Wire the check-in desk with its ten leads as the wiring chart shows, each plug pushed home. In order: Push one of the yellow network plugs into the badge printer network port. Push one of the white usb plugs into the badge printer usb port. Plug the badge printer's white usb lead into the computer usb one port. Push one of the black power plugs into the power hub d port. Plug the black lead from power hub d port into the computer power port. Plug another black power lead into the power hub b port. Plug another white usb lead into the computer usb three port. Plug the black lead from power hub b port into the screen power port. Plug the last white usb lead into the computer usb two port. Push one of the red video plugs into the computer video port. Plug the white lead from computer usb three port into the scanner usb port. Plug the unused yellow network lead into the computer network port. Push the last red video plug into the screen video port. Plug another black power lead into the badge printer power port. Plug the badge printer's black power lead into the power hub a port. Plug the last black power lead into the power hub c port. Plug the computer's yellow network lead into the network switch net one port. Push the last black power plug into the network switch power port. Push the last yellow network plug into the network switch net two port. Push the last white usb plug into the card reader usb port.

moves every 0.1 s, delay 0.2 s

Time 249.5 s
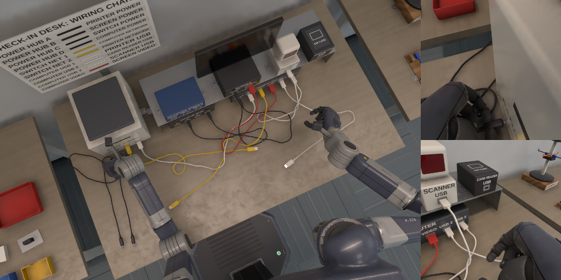C579 R588776323460588525553500585013t515527624i515567625m507543574r490540566l479539559e653712239 L414805292503586550584471545000t516463606i518441608m507455562r490457556l478459551e473776213

hold
hold
hold
hold
hold
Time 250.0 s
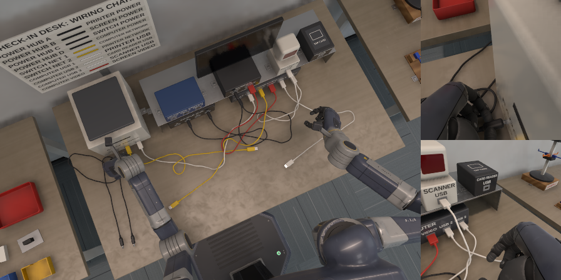C579 R588776323460588525553500585013t515527624i515567625m507543574r490540566l479539559e653712239 L414805292503586550584471545000t516463605i518441608m507455562r490457556l478459551e473776213

L500497505500500500500
L500496506500499500500
L500496508
L499496509t506476483
L499497509
L499498508
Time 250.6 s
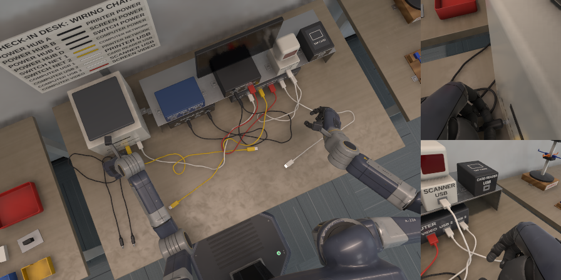C579 R588776323460588525553500585013t515527624i515567625m507543574r490540566l479539559e653712239 L414805293503587550583471547000t516462605i518441609m507455562r490457556l478459551e473775215

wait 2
L500496506i507527478
L500496507
hold
L500497506
L499499501
L499501497t506482488i505522484
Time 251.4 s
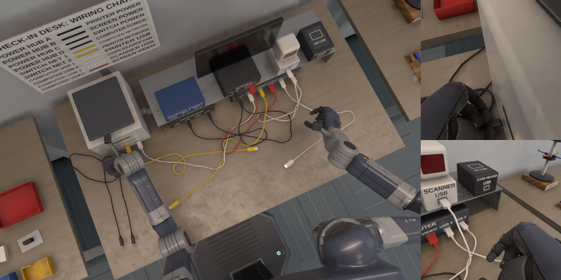C579 R588776323460588525553500585013t515527624i515567625m507543574r490540566l479539559e653712239 L414805294503587549583471547000t515462605i518440609m507455562r490457556l478459551e473775216

L500501496t502493497i502509496
Lt499500500i500499500
Lt499502500i499497500
Lt499503500i499496500
Li499497500
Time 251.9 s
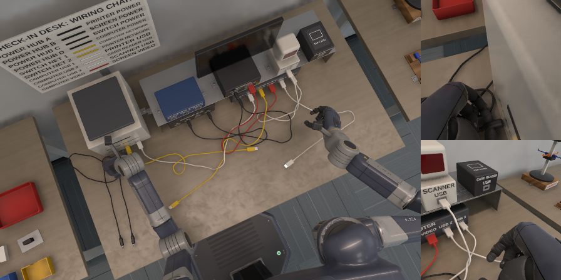C579 R588777323460588525553500585013t515527624i515567625m507543574r490540566l479539559e653712239 L414805293503586550584471546001t515464606i518440609m507455562r490457556l478459551e473776214

Lt500502500
Lt501502500m500501504r500500503l500500502
L499499498t502502500i500501499m500501506r500501503l500501503
L500494496m500500506r500502507l501502506
L502488491500501500500t501504501i500498499m500500506r500501504
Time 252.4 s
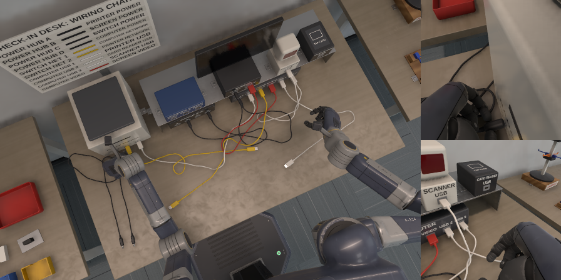C579 R588777323460588525553500585013t515527624i515567625m507543574r490540566l479539559e653712239 L414805293503587550584471546006t515467606i517437609m507456564r490458557l478459552e473776214

L507484482500508501500m499500506l500500503
L510485474500517502500r500500502l500500502
L508490477500526503500
L505495485500533503500m500500501r500500502
L503497490500536503500r500500502l500500501
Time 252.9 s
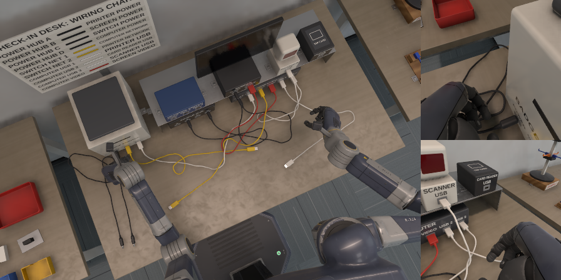C579 R588777323460588525553500585013t515527624i515567625m507543574r490540566l479539559e653712239 L418799284510587549591473530011t517471607i518435608m506456573r490459563l478460558e475780204

L502498492501537504500
L502498492502537504500
L503499492502537503500
L504499492502537503500
L504500493503537503500r500501501
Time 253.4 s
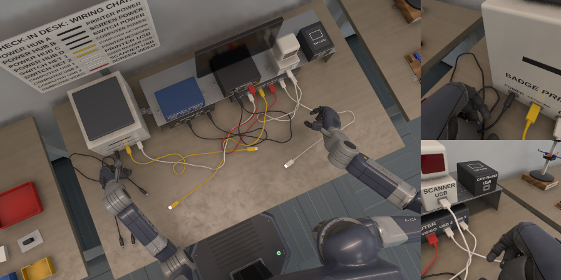C579 R588777323460588525553500585013t515527624i515567625m507543574r490540566l479539559e653712239 L420798279534588534591479464011t517471607i518435608m506456574r490459565l478460559e473782198

L503500494504537502500
L503500494504537502500
L504500494504537502500
L505501494504537501500
L505501493504536500500
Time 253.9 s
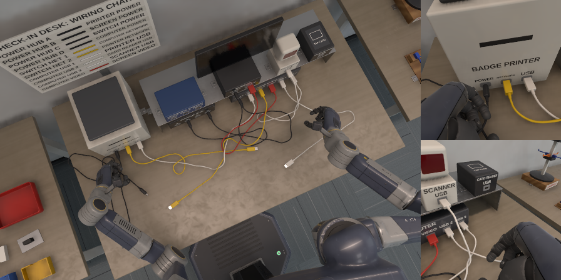C579 R588776323460588525553500585013t515527624i515567625m507543574r490540566l479539559e653712239 L423798275546588511546487412011t517472607i518435608m506456574r490460566l478460559e464779202

L505501493504536500500
L506502494504537499500
L507502494504537499500
L507503492504536498500
L508504491504534498500
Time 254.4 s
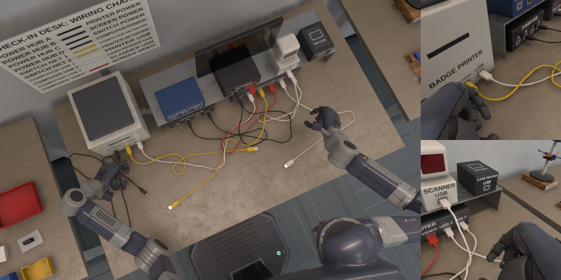C579 R588776323460588525553500585013t515527624i515567625m507543574r490540566l479539559e653712239 L426799271544588484477494403011t517472607i518435608m506456574r490460566l478460559e451771209

L509504491503525498500
L509504492501514499500
L505502494500506500500
hold
L500500499
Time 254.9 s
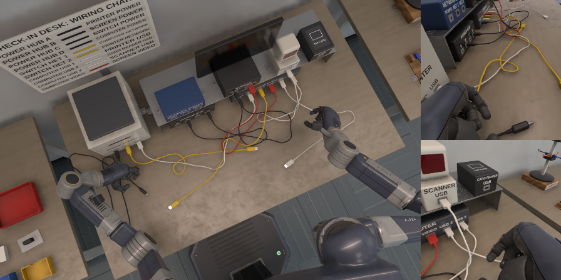C579 R588776323460588525553500585013t515527624i515567625m507543574r490540566l479539559e653712238 L430801266536588469436500424011t517472607i518435608m506456574r490460566l478460559e447766213

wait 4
L501499499
hold
hold
hold
L505501495
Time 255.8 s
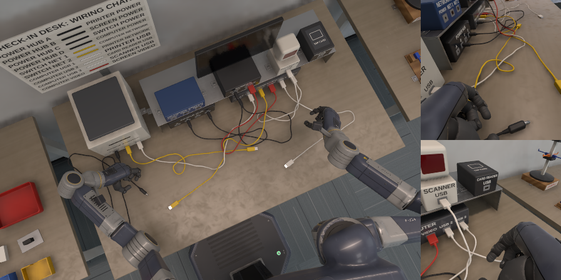C579 R588776323460588525553500585013t515527624i515567625m507543574r490540566l479539559e653712239 L431801266536588469435500424011t517472607i518435608m506456574r490460566l478460559e447766213

L510503490501499500500
L513505488
L513507488
L509512491500499500500
L505515495
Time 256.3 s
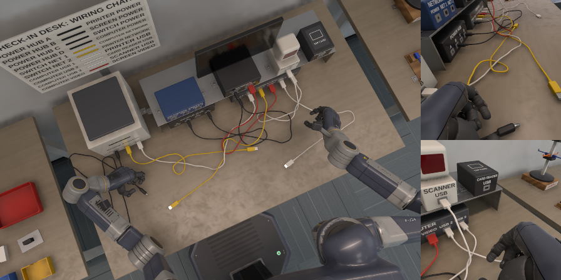C579 R588776323460588525553500585013t515527624i515567625m507543574r490540566l479539559e653712239 L436804262536588470436500423011t517472607i518435608m506456574r490460566l478460559e452772208

L501512497
L500508499
L500504499
hold
hold
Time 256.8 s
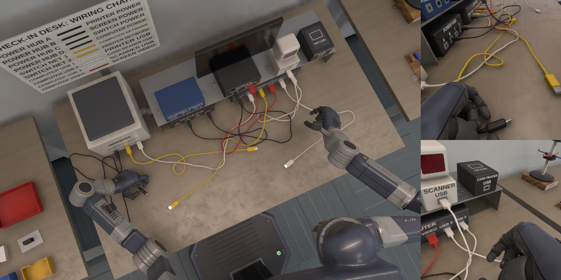C579 R588776323460588525553500585013t515527624i515567625m507543574r490540566l479539559e653712239 L437809261536588470437500423011t517472607i518435608m506456574r490460566l478460559e454773206

Lt501496500i501504500
Lt501495500i501505500
Li500505500
Li500505500
Lt500499500i500505500
Lt500498500i501505500
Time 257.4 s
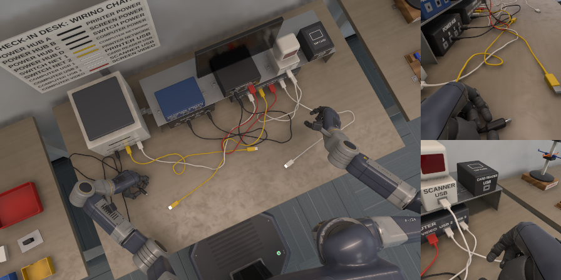C579 R588776323460588525553500585013t515527624i515567625m507543574r490540566l479539559e653712239 L437809261536588470437500423004t518467607i518439608m506456574r490460566l478460559e454773206

Lt500498498i501504498r500500499
Lt502486492i503513491m500500498r500500498l501500498
Lt503477484i505521483m500500497r500500497
Lt504475482i506523481m500500497r500500497l501500497
Lt503474481i506525480m500500497r500500497
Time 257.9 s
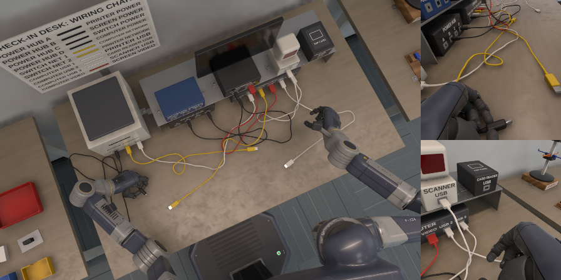C579 R588776323460588525553500585013t515527624i515567625m507543574r490540566l479539559e653712239 L437809261536588470437500423001t518466606i518443608m506456573r490460565l479460558e454773206

Lt503473481m500500497r500500497l500500498
Lm500500497r500500497l500500498
Lm500500497r500500497l500500498
hold
L500498499i506526479m500500497r500499497l500499498
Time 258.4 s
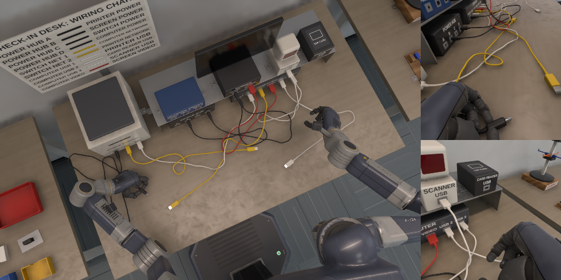C579 R588776323460588525553500585013t515527624i515567625m507543574r490540566l479539559e653712239 L437809261536588470437500423000t519465607i519443608m506456567r491460560l479460554e454773206

L500492499
L502484500500498500500
L510473501500490500500m500499498r499499499l500499499
L521467503500481500500
L531477504500474500500
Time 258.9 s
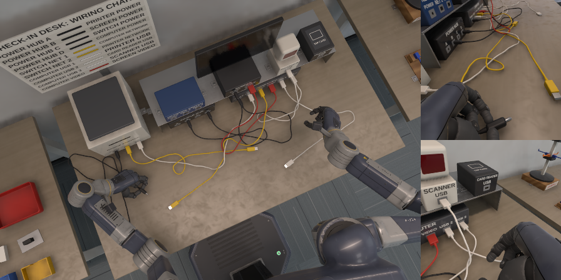C579 R588776323460588525553500585013t515527624i515567625m507543574r490540566l479539559e653712239 L439802261538588473442500418001t519465607i519443608m506456564r490459557l479459552e456774206

L536490505500469499500r500498499
L537497505500466499500
L535499505500465499500
L533499504500465500500
L532499504500465500500
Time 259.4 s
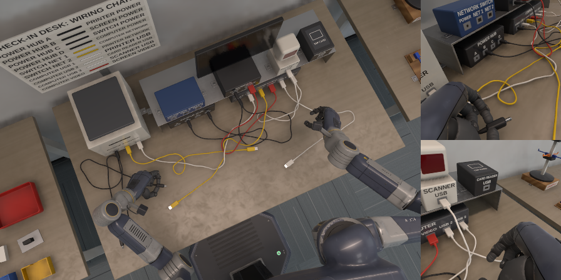C579 R588776323460588525553500585013t515527624i515567625m507543574r490540566l479539559e653712239 L458796266547588498497500400001t519465607i519442608m506455563r490457556l478458551e478784189

L531499504500465499500
L531499504500465499500
L529498504501467500500
L527498504501468500500
L525499508500468500500
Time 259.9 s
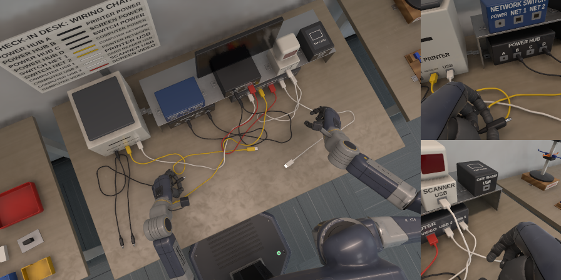C579 R588776323460588525553500585013t515527624i515567625m507543574r490540566l479539559e653712239 L475795269538589527559499419001t519465607i519442608m506455563r490457556l478458551e490783165

L523500512500468500500
L517501518500467500500
L507503526501465500500
L498504531501464500500
L493504533500465500500e488491574
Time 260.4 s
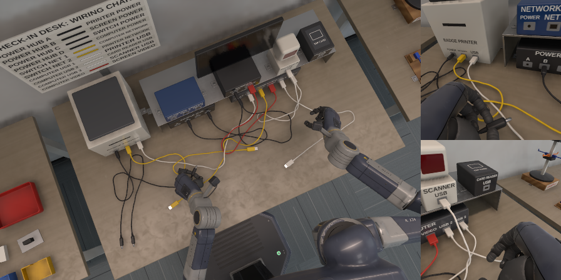C579 R588776323460588525553500585013t515527624i515567625m507543574r490540566l479539559e653712239 L485796279515588544595500469001t519465607i519442608m506455563r490457556l478458551e482785179

L490504534500466500500e495484573
L487505536500466500500
L487508539500471499500
L485514542500478499500
L486515536500486499500
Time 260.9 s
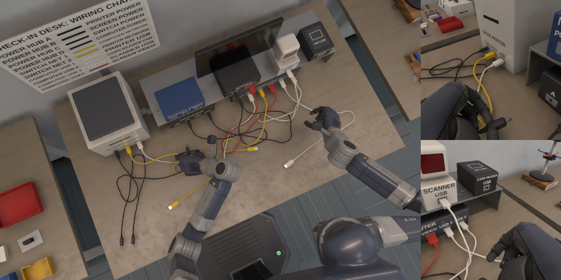C579 R588777323460588525553500585013t515527624i515567625m507543574r490540566l479539559e653712239 L479800300485588545595500531001t519465607i519442608m506455563r490457556l478458551e481775217

L489511522500494499500
L493507510
L497503503
hold
hold
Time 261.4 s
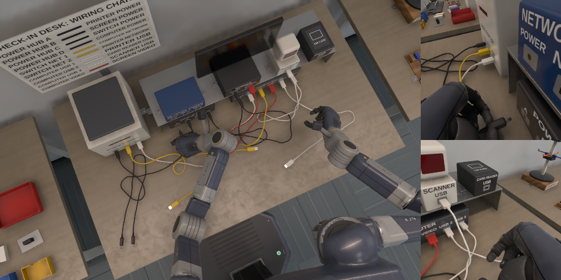C579 R588776323460588525553500585013t515527624i515567625m507543574r490540566l479539559e653712239 L474805311480588542590499544001t519465607i519442608m506455563r490457556l478458551e484767229

hold
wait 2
L498499501502501496500
L497500503505502491500
L497501503506502488500
L497500503506503488500
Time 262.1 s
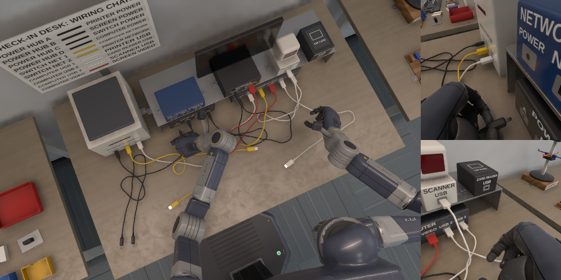C579 R588777323460588525553500585013t515527624i515567625m507543574r490540566l479539559e653712239 L474805312484588545590494542001t519465607i519442608m506455563r490457556l478458551e483769227

L497499504505502491500
L497499504504501493500
L498500504
L497500504
L497499505
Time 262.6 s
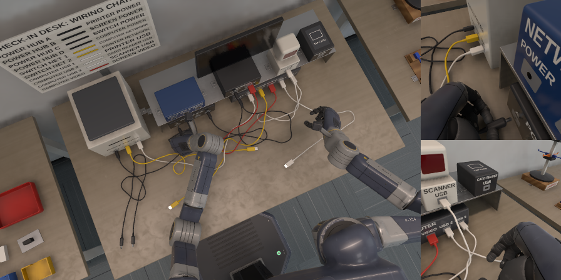C579 R588776323460588525553500585013t515527624i515567625m507543574r490540566l479539559e653712239 L473805315502585553589475538001t519465607i519442608m506455563r490457556l478458551e480771224

L497499504
L498498503
hold
hold
L499498504
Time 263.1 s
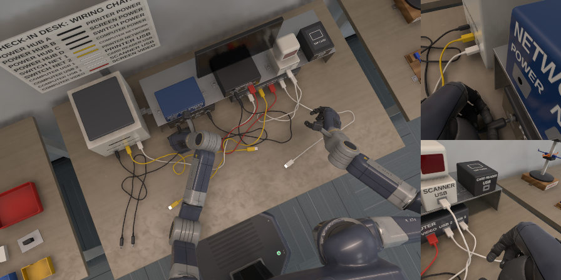C579 R588776323460588525553500585013t515527624i515567625m507543574r490540566l479539559e653712239 L472805317502585552589475538001t518465607i518442608m506455563r490457556l478458551e480770225

L499497505t503475481i507526478
L499497506
L498497507
L498497506
hold
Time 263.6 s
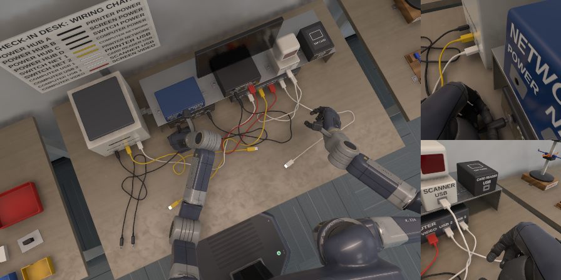C579 R588776323460588525553500585013t515527624i515567625m507543574r490540566l479539559e653712239 L472805318501585552589475538001t517464606i518442608m506455563r490457556l478458551e480769227

hold
hold
hold
hold
L499497505
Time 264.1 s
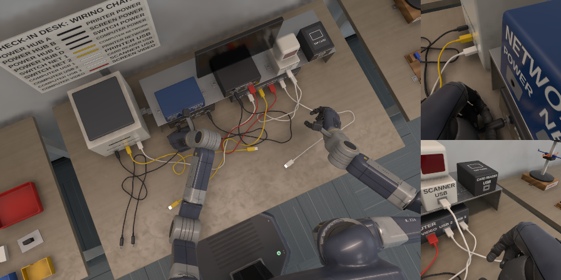C579 R588776323460588525553500585013t515527624i515567625m507543574r490540566l479539559e653713239 L472805318501585552589475538000t517464606i518442608m506455563r490457556l478458551e480769227

L499497505t505474480i507527478
L499497505
L499497505
L499497505
hold
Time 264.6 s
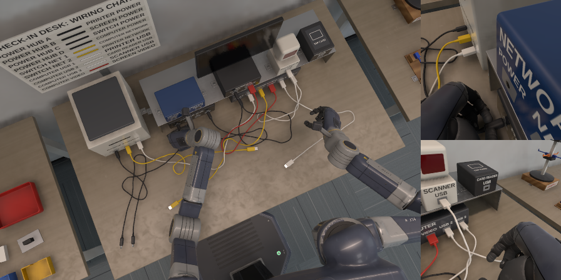C579 R588776323460588525553500585013t515527624i515567625m507543574r490540566l479539559e653712239 L471805319501585552589475538000t517464606i518442608m506455563r490457556l478458551e480768228

hold
L499497507
R498500499 L499496508
R488503498500499500500t501506499i501494499
R474507495500497500500t500501500i500498500e496512516 L499496507
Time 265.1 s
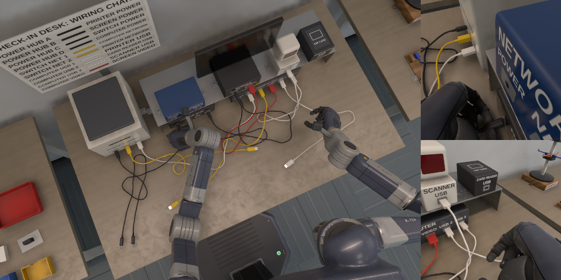C579 R588776323460588525553500585013t515527624i515567625m507543574r490540566l479539559e653713239 L471805319501586552589475539000t516464606i518441609m506455563r490457556l478458551e480767228

R460511492500493500500t501508498i501492498m500500499r500500499l500500499e492516525 L500498502
R450513490500488500500t500498501i499501501m499500500r500500501l501500500 L500500496t504479487i505523485
R446514489500485500500i499502501r500500501 L501500496t501492496i502509496
R446513487500484500500i499504501m500500501l500500501e483519533 L501499495t499500500i500499500
R447511483500483500500e481514533 L504491490t499502500i499498500
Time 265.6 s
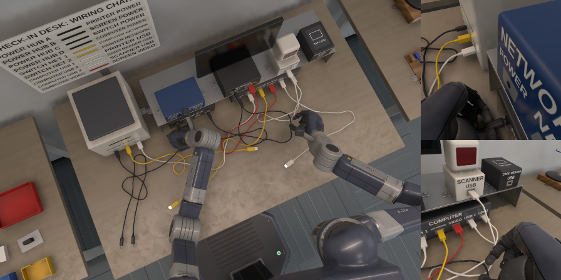C579 R568782320457588519540500591007t515531624i516563625m506543573r490540566l479539559e648723252 L471805319501585553589475538000t517464606i518442609m506455563r490457556l478458551e480769227

R448509479500482500500e481511531 L507482481t499503499i499496499
R451506475500480500500e480509527 L508478466500502501500t500504499i499496499
R453504471500479500500e481506525 L504480453499504501500t500508502i499493499m500501505r500502503l500501503
R454504469500479500500e480505525 L486483451499506502500t501506501m500500506r500502506
R454503468500478501500e477502526 L467487456499508503500m500500506r500501504
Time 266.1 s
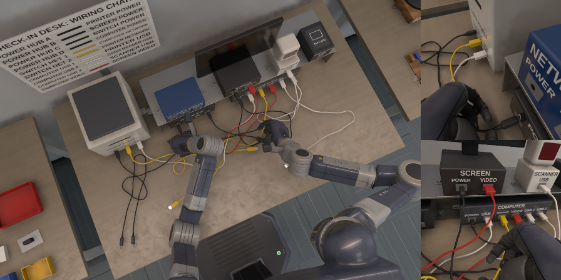C579 R540788308453588503506500600011t515528625i515565626m506543574r490540566l479539560e637729269 L475798308502585553590476536007t516468606i518437608m506455563r490457556l478459551e480775217

R455503469500477501500e474499527 L456489461498509504500m500500506r500500502l501502503
R455503469500477500500e469498529 L452490464498510505500m500501505r500500502l501502503
R455503469500477500500e464496530 L451491466499511505500l501501503
R455503469500477500500e460494530 L452491466499511505500i500501500r500500502
R455502469500477501500e456491528 L452490465499512505500m500500501r500500502l500500502
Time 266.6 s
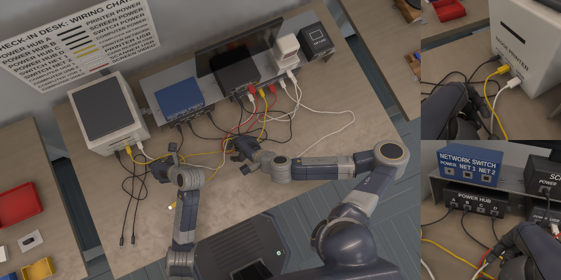C579 R514790290456588482463500593011t515528625i515565626m506543574r490540566l479539560e621729284 L455791285505587550596482520013t517473607i517432608m506456573r490459562l479461557e476783195

R455502469500477501500e452490525 L452490465499512506500r500500502
R455503469500477500500e447486523 L452491466499512506500r500500502
R454503468500477500500e441484519 L453491466500511505500l500500501
R453503469500478501500e437479514 L452490466500511505500
R454503468500479501500e432472508 L452490465500510505500
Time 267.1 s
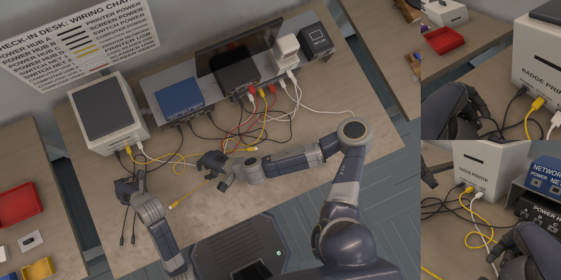C579 R489792272469588465426501568011t515528625i515565626m506543574r490540566l479539560e592722298 L428786266508588547600492498013t517473607i517433608m506457574r490459565l479461559e480785183

R455504467500479500500e425468499 L453490465501509505500
R455504468500479500500e419459487 L456491467501508504500
R458503471500482500500e415450472 L467493476500505503500
R461501474501485501500e415448454 L480496485500503501500
R464499477501487502500e431464450 L489497491500502501500
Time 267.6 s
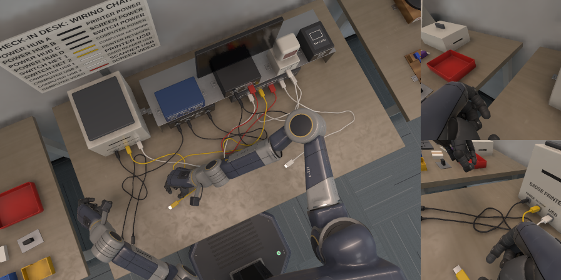C579 R464795254486588455405501532011t515528625i515565626m506543574r490540566l479539560e549701293 L402781248509588546598500481013t517473607i517433608m506457574r490459566l479461560e475784186

R468499477500489501500e456492464 L496498495
R472501478500490500500e473509478
R472503479500490500500e477515481
R464503473500490500500e473521475
R459503469500490500500e473524470
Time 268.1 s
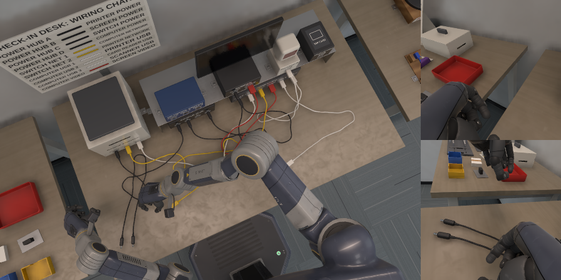C579 R446795241496588453400500509011t515528625i515565626m506543574r490540566l479539560e524696274 L398781245510588546598501478013t517473607i517433608m506457574r490459566l479461560e473784187

R467502474500493500500e478523474
R479501484500496501500
R492499493500499501500 L502498500
hold
R501499501
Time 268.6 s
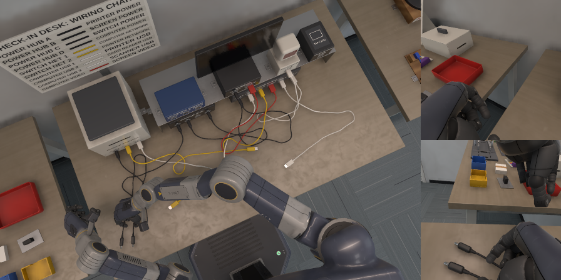C579 R429797229503588453400500495011t515528625i515565626m506543574r490540566l479539560e514705263 L398781245510588546598501479013t517473607i517433608m506457574r490459566l479461560e473784187

hold
hold
R501499499
hold
L502499500
